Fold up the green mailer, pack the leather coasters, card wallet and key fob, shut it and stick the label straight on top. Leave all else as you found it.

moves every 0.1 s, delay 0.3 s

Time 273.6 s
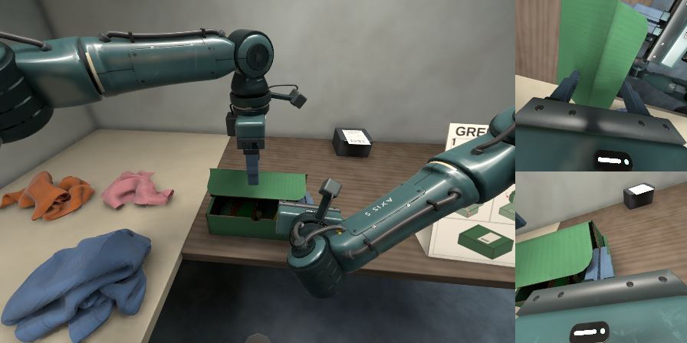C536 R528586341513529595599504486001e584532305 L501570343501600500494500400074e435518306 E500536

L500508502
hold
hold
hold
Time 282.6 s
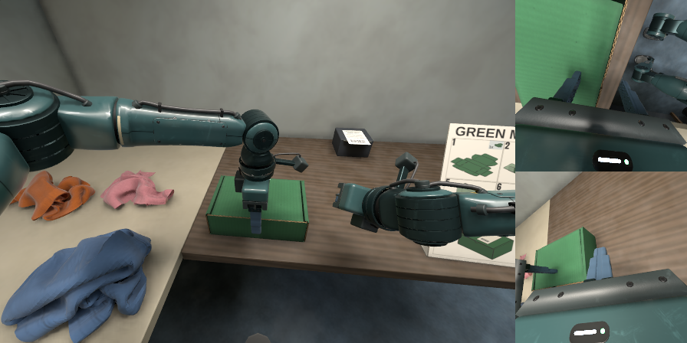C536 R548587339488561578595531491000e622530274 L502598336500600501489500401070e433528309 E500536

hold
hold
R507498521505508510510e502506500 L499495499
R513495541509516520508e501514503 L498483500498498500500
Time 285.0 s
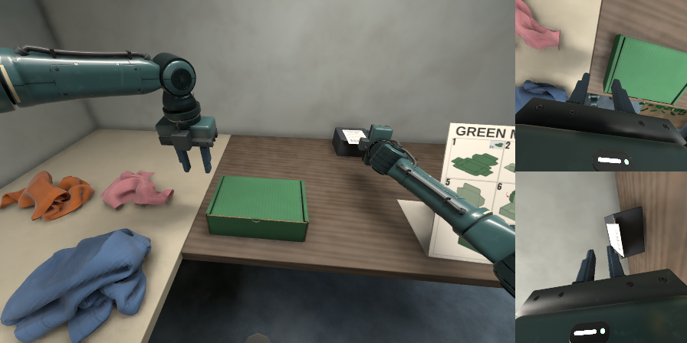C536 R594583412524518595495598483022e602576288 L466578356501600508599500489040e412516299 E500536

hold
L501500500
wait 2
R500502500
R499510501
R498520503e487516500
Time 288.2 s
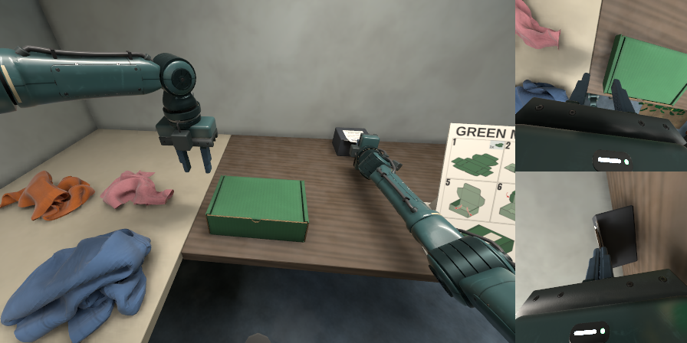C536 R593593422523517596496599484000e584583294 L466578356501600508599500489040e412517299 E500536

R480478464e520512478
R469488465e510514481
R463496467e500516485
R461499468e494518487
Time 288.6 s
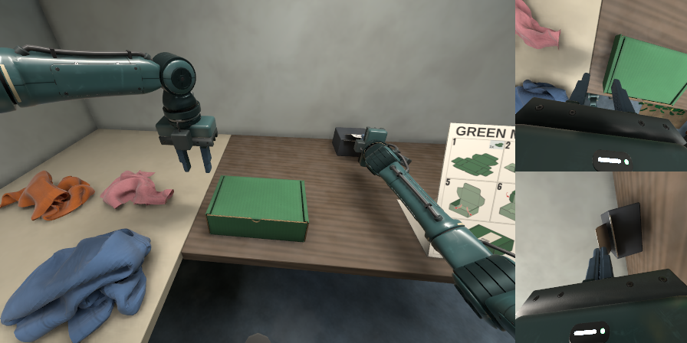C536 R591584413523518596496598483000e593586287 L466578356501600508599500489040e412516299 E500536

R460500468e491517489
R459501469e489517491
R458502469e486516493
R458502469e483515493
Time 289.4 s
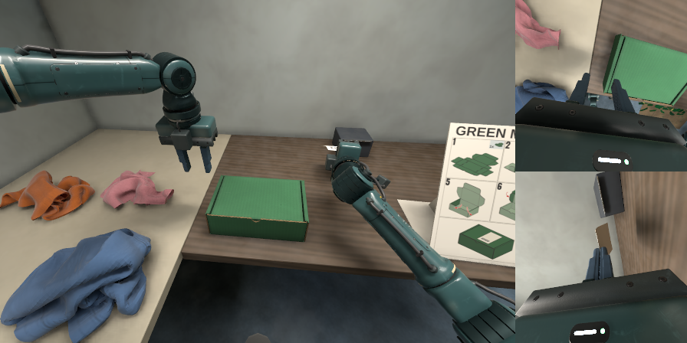C536 R560581385523518596495598483000e589600277 L466578356501600508599500489040e412516299 E500536

R459502469e475511496
R459502469e474511496
R459501469e472509496
R459502468e471509495
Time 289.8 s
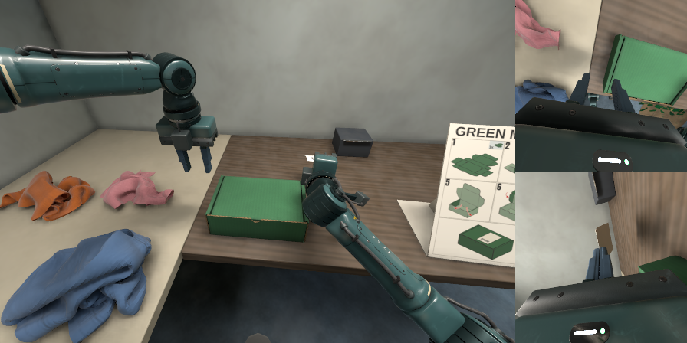C536 R542582372523518596495598483000e581605274 L466578356501600508599500489040e412516299 E500536

R460502469e470508495
R460502469e469506495
R459501469e468505494
R462501471e469503494
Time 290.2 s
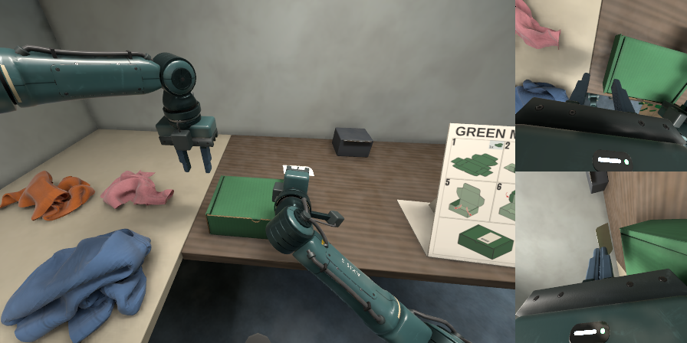C536 R525583358523518596496598483000e569609273 L466578356501600508599500489040e412516299 E500536

R476501481
R491501493
hold
hold
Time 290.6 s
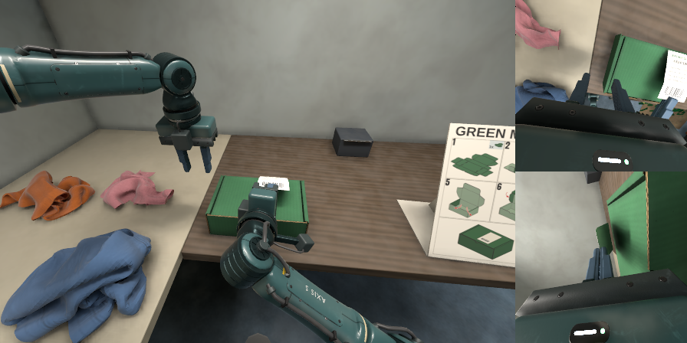C536 R509583346523518596495598483000e556612270 L466578356501600508599500489040e412516299 E500536

hold
hold
R500503500 L513502503
R500507499 L526504506499500501500
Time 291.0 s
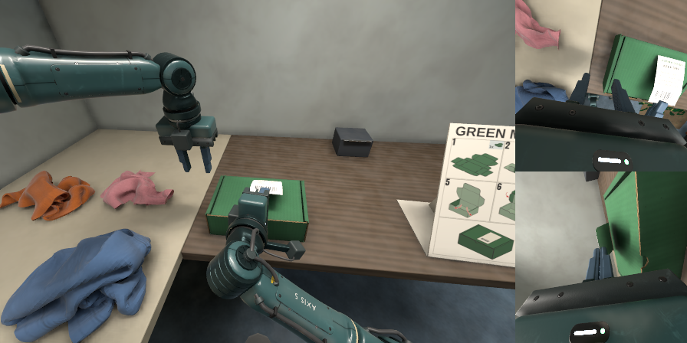C536 R506584344523518596495598483000e554612270 L466578356501600508599500489040e412516299 E500536

R501510498500501500500 L534506507498500501500
R501509498 L533506507498500500500
R500509498 L532506507498500500500
R500509499 L532505508e534504510
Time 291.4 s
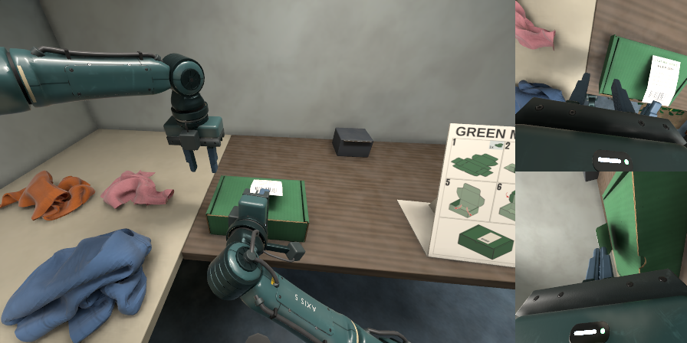C536 R506585344523518596495598483000e555612269 L472579357501600508599500489040e417517301 E500536

R501510499 L533505508499500500500e535505508
R501509498 L532506507499500500500e535507507
R500509498500500499500 L532507507498500500500
R500507499 L531509506
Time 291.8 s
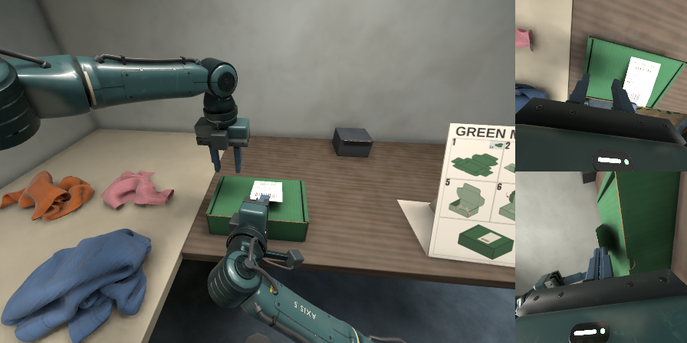C536 R506589343524518595495598483000e556613267 L485581360500600505599500489040e430520306 E500536

R500505499 L529514504499500500500
L525520502499500500500
L522524501498500500500
L519525500
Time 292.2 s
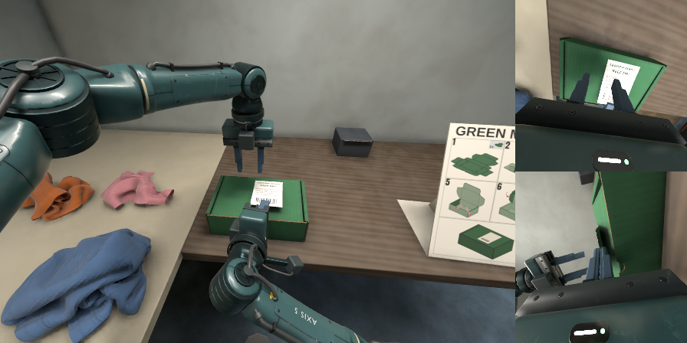C536 R507592342524517595496598483000e557614265 L499584363500600502599500489040e445524309 E500536

L512519499
L504512499
L499509500500499500500
L499508500
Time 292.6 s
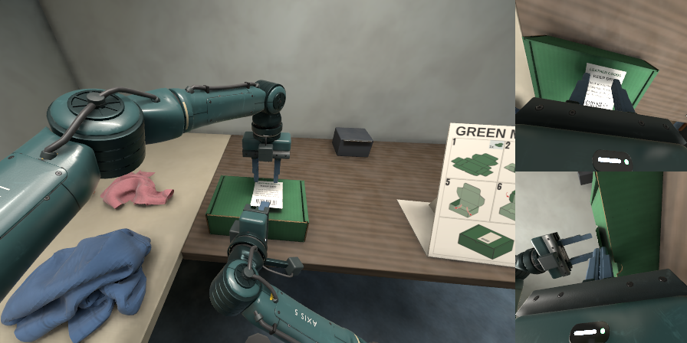C536 R507593342524517595496598483000e557614265 L509593363500600500599500489040e457532309 E500536

L499506500
hold
hold
R500500500500500501510
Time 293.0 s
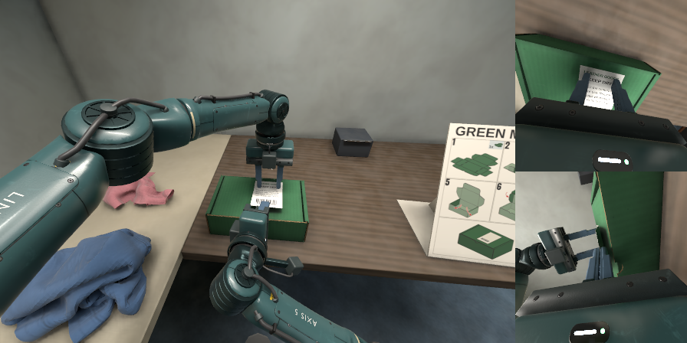C536 R507593342524517595496598483000e557614265 L510597363500600500599500490040e458534310 E500536

R500499500500500501509
R500498500 L500504500
R500498499
R499498494
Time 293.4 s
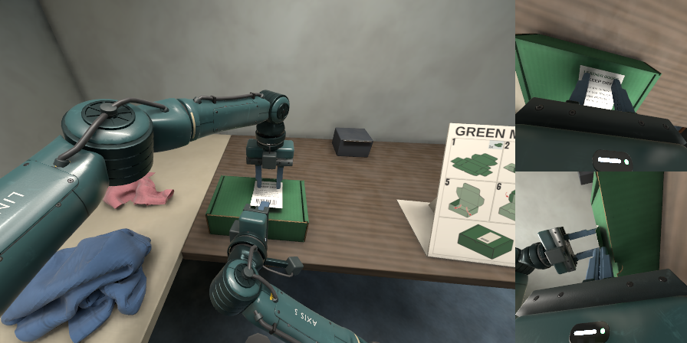C536 R506593342524517595496598483002e557614265 L510597363499600501600501490040e458534310 E500536

R499498488e501501498
R498498485
R499498485
R498499484
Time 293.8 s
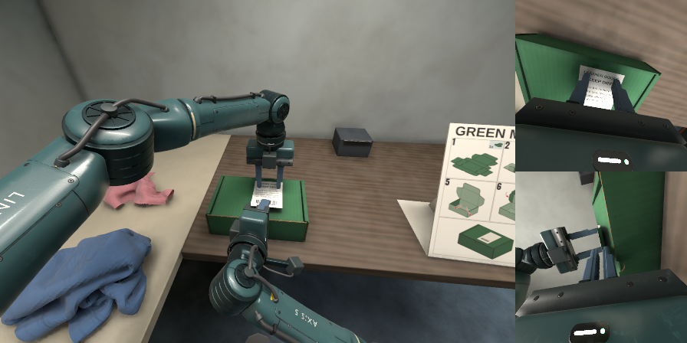C536 R507592342524517595496598483008e557614265 L510597363499600501600501490040e458534310 E500536

R499498484e496505487 L499503501
R503497485e496507481 L500499501
R509495486e502506483 L500494499
R520492488e514503489 L499493489e487486500
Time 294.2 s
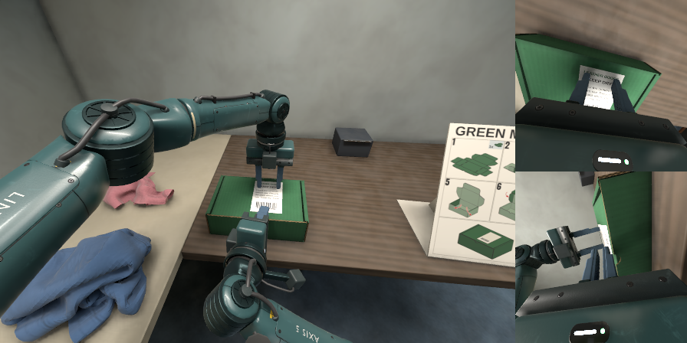C536 R506591334524517596495598483008e557615263 L510597363499600501600501490040e458534310 E500536

R530488490e523501494 L498497479
R535486493e526500496 L498505481
R533485496e524500498 L499510491
R522490498 L499502497
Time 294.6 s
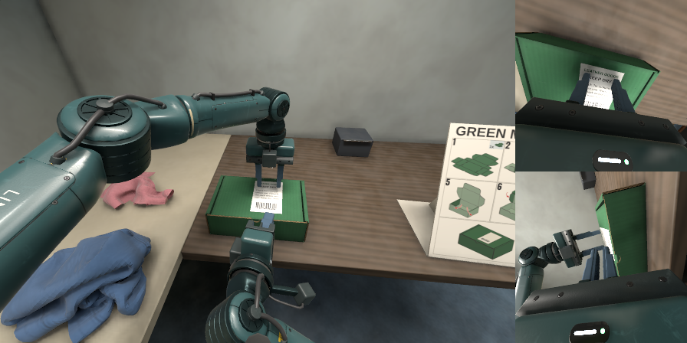C536 R510589328524518596495598483008e558618256 L510595361500600500599500490040e456532309 E500536

L499493496
L499493486
L498497478
L499506482
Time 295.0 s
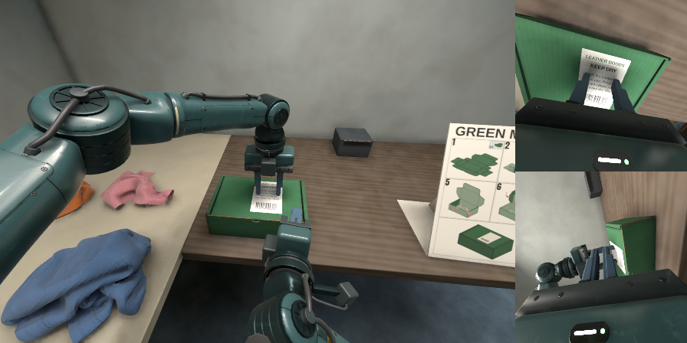C536 R522583326524518596495598483008e567618255 L509597357500600500600500490040e451529310 E500536

L500510492
L500503497
L499492495
L499492486e492488497
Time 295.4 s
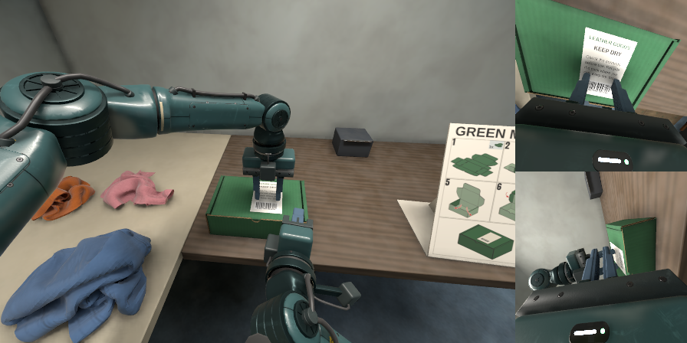C536 R522583326524518595496598483008e567618255 L508596350500600500600500490040e446527310 E500536

L498497478
R500500500 L498506481
L499512491
L500511498
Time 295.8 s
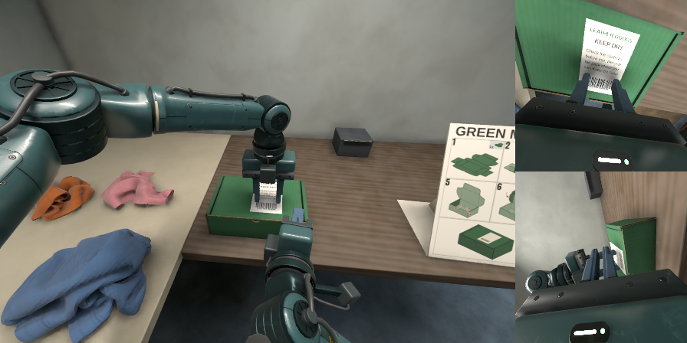C536 R522583326524518595495598483008e567618255 L508595347500600500599500490040e445525309 E500536

hold
hold
hold
hold
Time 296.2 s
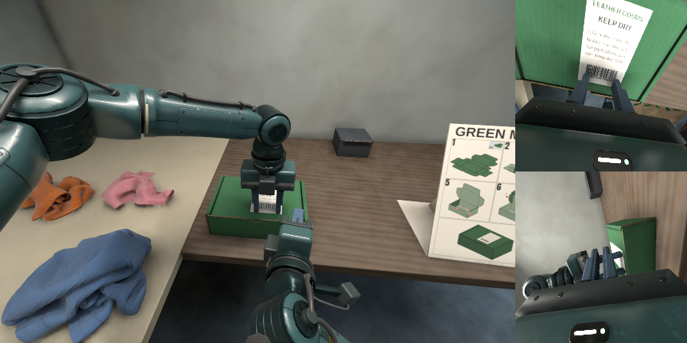C536 R522583326524518595496598483008e567618255 L507598342500600500600500490040e442524309 E500536

R504497502500500500504 L500488500
R508494503500500500509 L498474500
R509491502 L492465501e491482494
R509491502500500500505 L484469501e485482493
R509492503 L474476502e477486493
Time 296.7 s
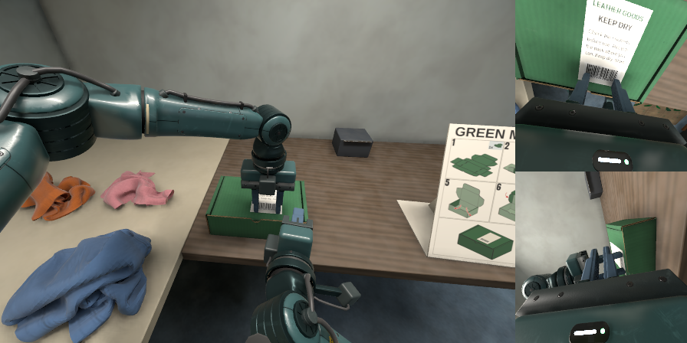C536 R523583326524518595495598483012e567618255 L507597341499600500599501490040e442524309 E500536

R509492503500500500504 L468484502500501500500e472491493
R509492502 L465488503e470494492
R509492502500500500505 L464490503e470495491
R509493503 L463490503e471495490
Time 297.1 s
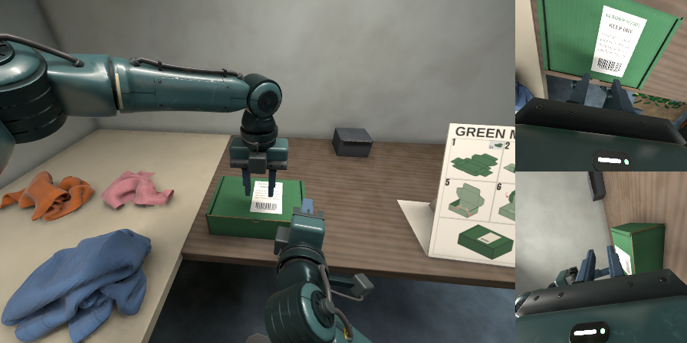C536 R527579327524518595496598483022e569617256 L501584342500600500600500490040e436517306 E500536

R509492503501501500504 L464490502
R509492503 L464489503
R509492502500500500505 L464489503
R509492502 L463490502
